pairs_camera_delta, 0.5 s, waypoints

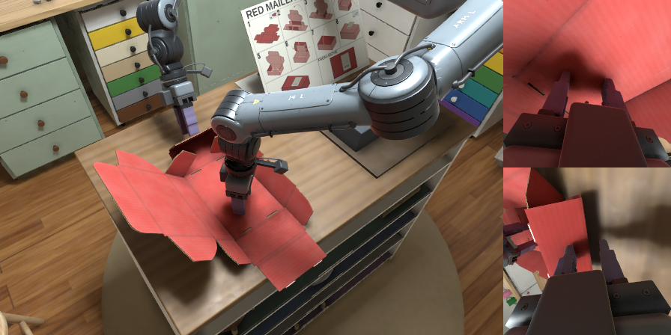R -163 -100 1011, 24 92 31, -53 -15 83, 37. L -23 78 932, 0 63 78, 23 -76 61, 50. Base. Camera 787, 0 -63 -78

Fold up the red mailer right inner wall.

R: position x=+21 y=+16 z=-34 rotation rx=-2.6 ry=-1.7 rz=+3.1 grip=+1 | L: position x=+2 y=+3 z=+6 rotation rx=-0.2 ry=+0.1 rz=+0.5 | base forward=+0 left=+0 turn_left=+0.0
